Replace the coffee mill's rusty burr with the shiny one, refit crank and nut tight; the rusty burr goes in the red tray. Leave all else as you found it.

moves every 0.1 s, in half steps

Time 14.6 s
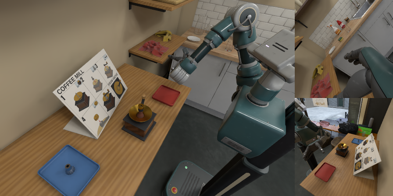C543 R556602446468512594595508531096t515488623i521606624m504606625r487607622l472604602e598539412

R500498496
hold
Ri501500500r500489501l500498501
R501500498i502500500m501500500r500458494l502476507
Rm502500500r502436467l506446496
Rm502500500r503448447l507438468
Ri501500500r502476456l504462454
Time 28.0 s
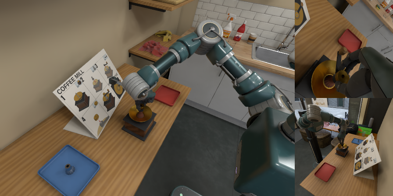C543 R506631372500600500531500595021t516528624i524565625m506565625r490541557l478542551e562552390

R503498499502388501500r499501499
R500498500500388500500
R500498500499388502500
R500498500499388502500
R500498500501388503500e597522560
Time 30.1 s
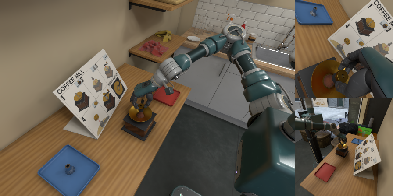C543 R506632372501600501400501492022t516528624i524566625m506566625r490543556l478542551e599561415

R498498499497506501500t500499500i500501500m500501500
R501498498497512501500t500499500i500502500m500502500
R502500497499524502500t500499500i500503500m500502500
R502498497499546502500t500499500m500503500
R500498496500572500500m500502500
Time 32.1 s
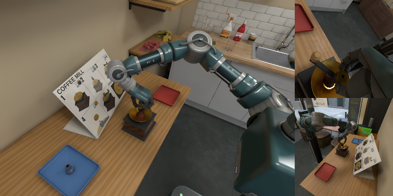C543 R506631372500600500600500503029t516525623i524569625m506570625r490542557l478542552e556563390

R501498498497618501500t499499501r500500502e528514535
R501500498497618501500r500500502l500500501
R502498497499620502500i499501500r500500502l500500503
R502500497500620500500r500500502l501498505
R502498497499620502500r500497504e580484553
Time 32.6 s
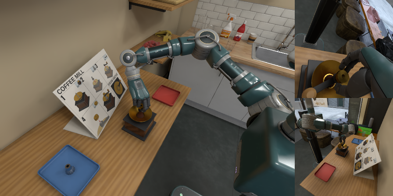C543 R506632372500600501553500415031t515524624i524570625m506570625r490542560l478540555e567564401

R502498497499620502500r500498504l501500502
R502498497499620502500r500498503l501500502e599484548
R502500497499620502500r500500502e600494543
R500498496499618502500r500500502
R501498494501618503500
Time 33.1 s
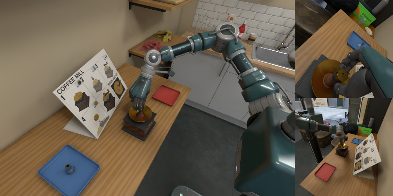C543 R506632373501600500445501417031t515524624i523570625m506570625r490540565l479539559e590559411

R500496493501604503500
R501496494500564504500
R500498496
hold
hold
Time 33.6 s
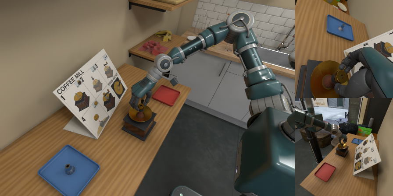C543 R506632372500600500417500444031t515524624i523570625m506570625r490540566l479539559e596546406

hold
hold
R503498495
R503498495
R503498495
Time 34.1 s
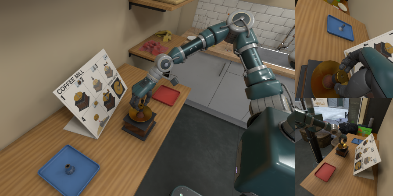C543 R506631372500600500418500443031t515524624i523570625m506570625r490540566l479539559e596546406

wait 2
Rt500501500m500499500
R500498496500498500500t500505500i500496500m500495500
R502498497501490498500
R502500497500480500500t500505500i500496500m500495500e502540524
R501500498500458500500t500499500i500496501m500499500e498576540
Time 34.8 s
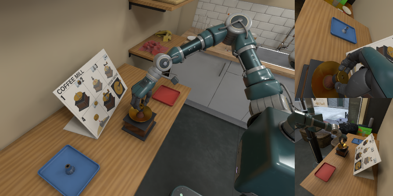C543 R506631372500600500422500438025t515526625i523566625m506567626r490540566l479539559e596549408

R501500498500436500500i500496500
R500502500503410499500i500495500m500500499
R499502497503392499500t500506499i500497499m500496499
R499500497501382498500t500512497i499495498m500494498r500501498l500500498
R501498498500380500500t501517495i499493497m500492497r500500497
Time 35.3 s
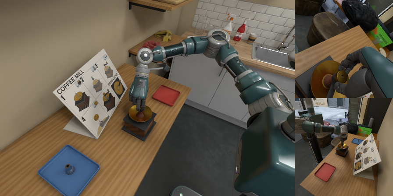C543 R506631372500600500498500400023t516527624i524565626m506565625r490540565l479539558e584566411

R502498497500380500500i499492497l501500497
R500498496503380499500t500515496r500500497e402508441
R500498496503378499500r500500497l501501498
R500498496503378499500l500500498e424494436
R502498497503380499500m500493498r500500497l500500498
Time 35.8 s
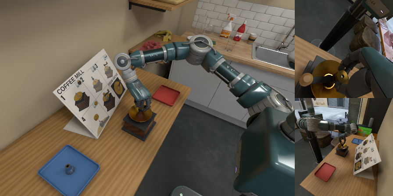C543 R506631372500600499585500448022t516527624i524565625m506565625r490540561l479540555e562569399

R502496497504380500500e453474445
R502496497504380500500r500501497l500501498e468456447
R502496497504378500500
R502498497504378500500
R501496498502378501500t499515496r500501499l500501498
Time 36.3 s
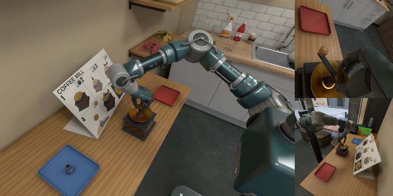C543 R506631372500600499588500547022t516527624i524565625m506565625r490541557l479541552e556562389

R501496498502380501500
R501496498503380502500
R501498498503378502500r499501499
R501496498502378501500
R501496498502380501500e566480545
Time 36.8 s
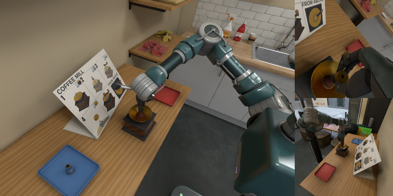C543 R506631372501600500503500600022t516527624i524564625m506565625r490542556l478541551e565556395

R502498497502380501500
R502498497501380503500
R502498497499380502500e599516564
R502498497500380500500
R503498495502382501500
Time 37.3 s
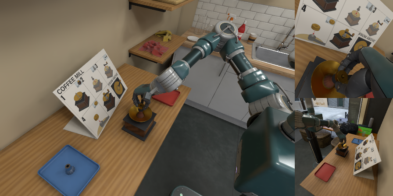C543 R506631372501600500416501554022t515527624i524564625m506565625r490542556l478541551e586557409

R503498495501394503500e584532542
R502498497499406502500
R502498497499422502500
R502498497499454502500
Rt501514496i498492498m500491496r500501499
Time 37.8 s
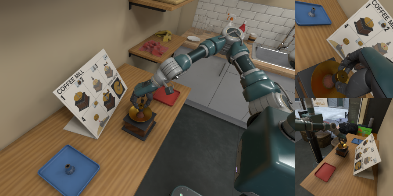C543 R506631372500600501400500493022t515528624i524565625m506566626r490542556l478541551e600563416

hold
Rt501513497m500492497
Rt501509498i499495499m500494498r500501500
Rt500504499i500498499m500497499
Rt500500499i501500500m500500499r500499500
R502498497500506500500t500499500i500501500m500501500r500499500
R502498497500516500500t500499500i500502500m500501500
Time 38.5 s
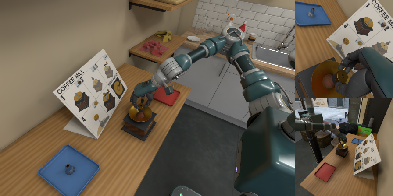C543 R506631372500600500400500494025t515526624i525566626m506567625r490542556l478541551e600563416

R500498496500536500500t500498500i499502500m500502500
R499500497500558500500t500497500i500503500m500502500e470478485
R499500497500584500500m500502500
R499498497500604500500r500500501l500499501
R499498495498616499500i500501500r500499502e406468451
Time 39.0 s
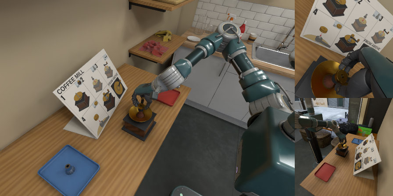C543 R506631372500600500413500549031t515523624i524570626m506570626r490542556l478541551e590558411

R499500497498620499500r500499506l500499504
R499498497501620498500r500499504
R501500498501620498500l501499506e409494438
R501500498499622497500r500499505
R504500498498622499500l501499504
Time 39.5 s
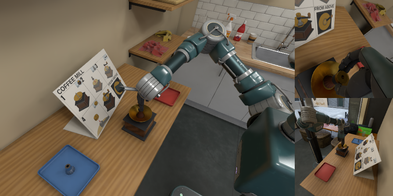C543 R506631373499600500508500600032t515523624i524570626m506570626r490540563l479539558e568555396

R504500498498620499500r500500504e440502447
R502500497498620499500
R500496496500620500500e458514464
R501500494498620499500
R502500497498618499500
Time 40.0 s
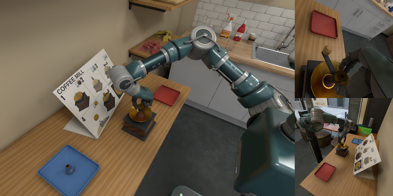C543 R506631372500600500590500543032t515523624i524570626m506570626r490540566l479539559e556558387

R501500498498618499500
R501500498500618500500e503524518
R502500497500620500500
R502500497500620500500
R502500497497620501500
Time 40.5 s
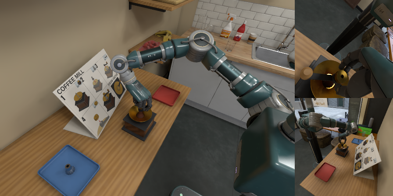C543 R506631372500600501583500444032t515523624i524570626m506570626r490540566l479539559e559563394

R501498498497618501500
R504498498499618502500
R504498498499620502500
R504498498499620502500
R502498497499620502500e600490546
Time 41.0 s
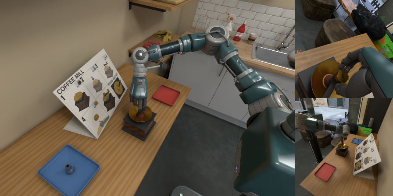C543 R506631372501600500494500400032t515523624i524570626m506570626r490540566l479539559e579561407

R503498495499620502500
R501498494499618502500
R501498491501616503500
R501498491501586503500
R501496494501542503500
